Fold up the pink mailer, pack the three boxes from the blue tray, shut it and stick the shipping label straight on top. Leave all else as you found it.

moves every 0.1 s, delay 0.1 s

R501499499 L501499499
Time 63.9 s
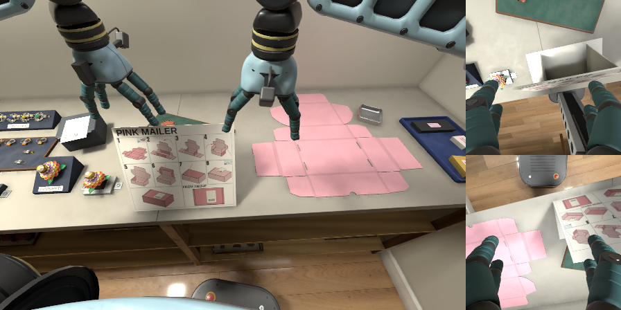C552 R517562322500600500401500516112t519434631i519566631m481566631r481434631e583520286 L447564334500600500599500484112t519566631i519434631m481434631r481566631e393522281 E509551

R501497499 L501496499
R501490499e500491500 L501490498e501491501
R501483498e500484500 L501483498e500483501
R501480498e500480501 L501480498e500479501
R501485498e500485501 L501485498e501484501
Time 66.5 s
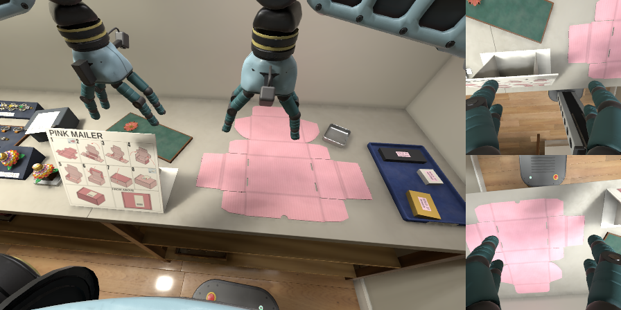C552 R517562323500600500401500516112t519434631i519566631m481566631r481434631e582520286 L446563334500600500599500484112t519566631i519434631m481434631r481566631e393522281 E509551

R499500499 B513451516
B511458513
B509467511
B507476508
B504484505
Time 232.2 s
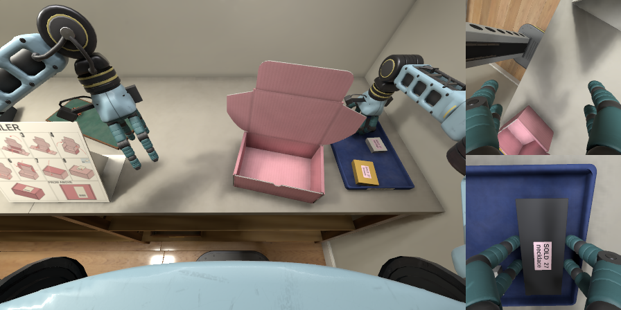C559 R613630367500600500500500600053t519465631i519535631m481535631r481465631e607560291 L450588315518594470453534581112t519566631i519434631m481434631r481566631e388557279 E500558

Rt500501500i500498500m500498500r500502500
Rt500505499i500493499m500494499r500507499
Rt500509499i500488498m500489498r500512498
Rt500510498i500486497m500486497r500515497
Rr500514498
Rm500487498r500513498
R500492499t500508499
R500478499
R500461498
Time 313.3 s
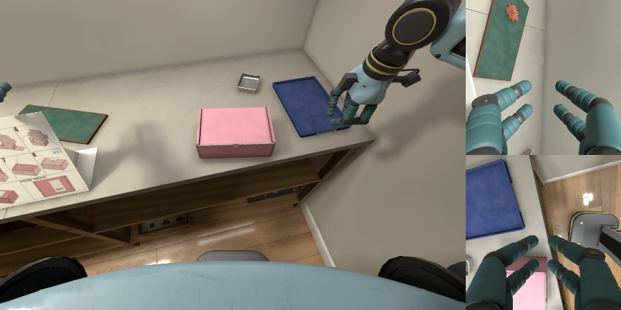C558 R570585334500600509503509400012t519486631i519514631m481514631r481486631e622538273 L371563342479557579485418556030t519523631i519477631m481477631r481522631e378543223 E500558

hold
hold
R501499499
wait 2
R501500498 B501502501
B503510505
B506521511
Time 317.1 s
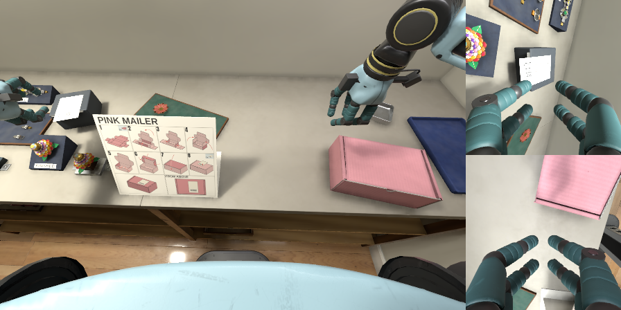C559 R570585334500600509503509400012t519486631i519514631m481514631r481486631e622538273 L368592350481568570482427566030t519523631i519477631m481477631r481522631e376546236 E500558

L499531505
hold
hold
hold
hold
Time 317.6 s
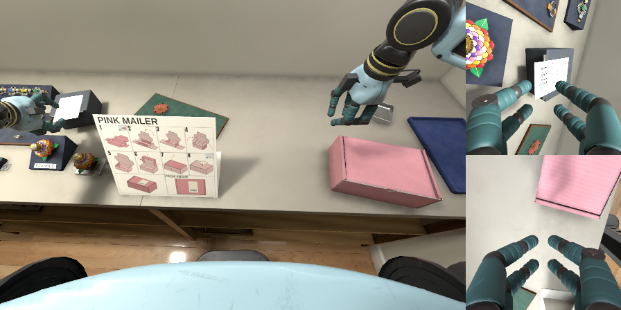C558 R570585334500600509503509400012t519486631i519514631m481514631r481486631e622538273 L367603352482571568482429568030t519523631i519477631m481477631r481522631e376548239 E500558

hold
hold
L501499500
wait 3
L499509505
L497518512
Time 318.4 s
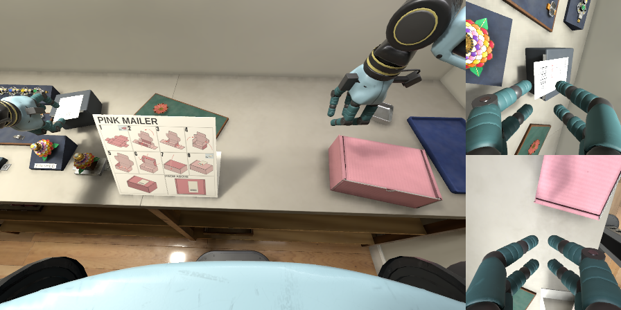C558 R570585334500600509503509400012t519486631i519514631m481514631r481486631e622538273 L367603353482571568482429568030t519523631i519477631m481477631r481522631e376548240 E500558

L496523516
L496522517
L496518515
L497513514
L498506509
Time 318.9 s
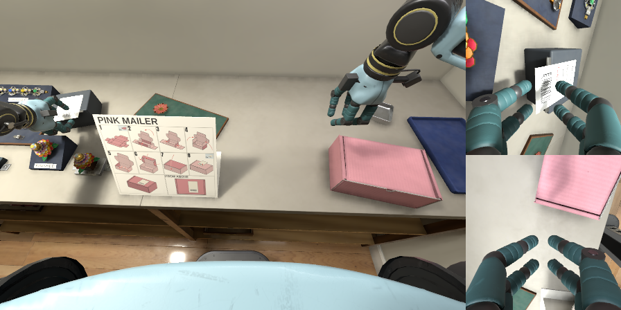C559 R570585334500600509503509400012t519486631i519514631m481514631r481486631e622538273 L365613360482571568482429568030t519523631i519477631m481477631r481522631e376553249 E500558

hold
hold
hold
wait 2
L501500499t500495500i500505500m500504500r500496500
hold
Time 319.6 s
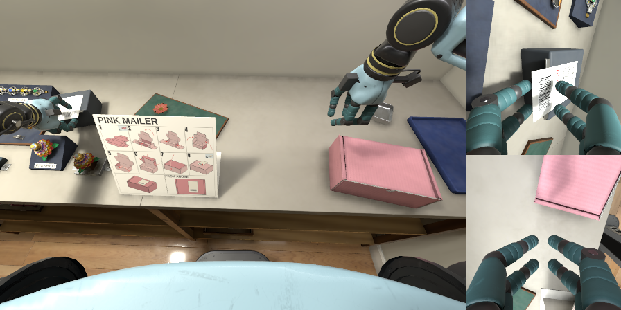C559 R570585334500600509503509400012t519486631i519514631m481514631r481486631e622538273 L365613362482571568482429568028t519522631i519478631m481478631r481522631e376553250 E500558

Lt500495500i500505500m500504500
Lt500495500i500505500m500504500r500496500
Lt500495500i500505500m500504500r500496500
Lt500495500i500505500m500504500
Lt500495500i500505500m500504500r500496500
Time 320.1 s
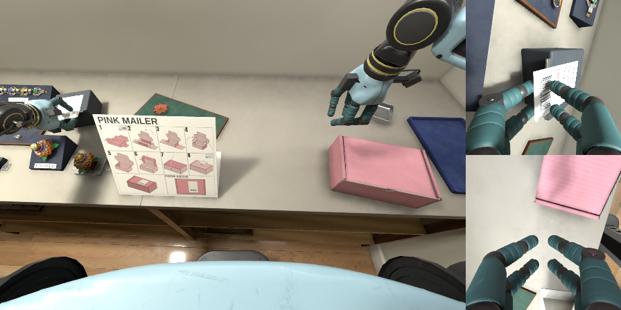C559 R570585334500600509503509400012t519486631i519514631m481514631r481486631e622538273 L365613362482571568482429568012t519514631i519485631m481484631r481516631e376553250 E500558

Lt500495500i500505500m500504500r500496500
Lt500495500i500505500m500504500
Lt500495500i500505500m500504500r500496500
Lt501500500i500505500m500504500r500496500
Lt500501500i500500499m500504501
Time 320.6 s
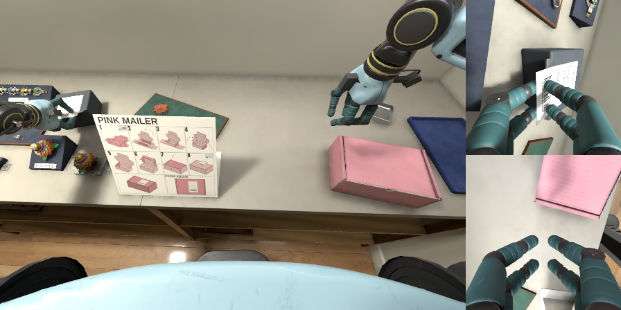C558 R570585334500600509503509400012t519486631i519514631m481514631r481486631e622538273 L365613362482571568482429568002t519509632i519490632m481490631r481511631e376553250 E500558

Li500500499m500504500r500496500
Lm500505500r500496500
Lt500497499i500504499m500503499r500499500
Lt500493497i500510496m500509495r500493496
Lt500489495i500515493m500514492r500487493
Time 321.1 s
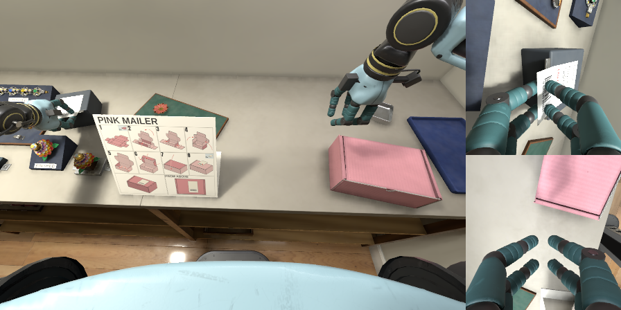C558 R570585334500600509503509400012t519486631i519514631m481514631r481486631e622538273 L365613362482571568482429568000t519509631i519493630m481493631r481509631e376553250 E500558

Lt500489495i500515493m500515492r500485492
Li500513494r500486493
hold
hold
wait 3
L501496495500500500500
